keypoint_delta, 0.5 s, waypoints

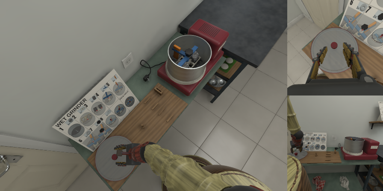R -214 858 29, -64 77 -2, -3 0 100, 60. Base. Camera 951, -9 91 40, 100 10 0

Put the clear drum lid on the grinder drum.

R466534494500501511501501491 B500500500
